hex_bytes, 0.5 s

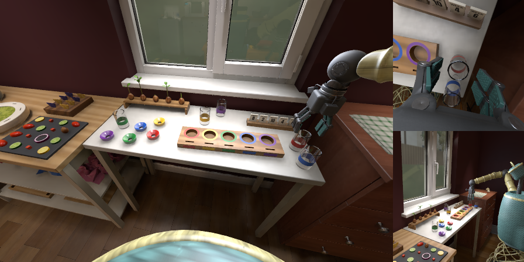R 433 383 445, 0 100 0, 97 0 -23, 75. Base. Camera 1297, 0 67 75, 100 0 0

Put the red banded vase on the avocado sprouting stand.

8178039417FF7E37FB54B800800800
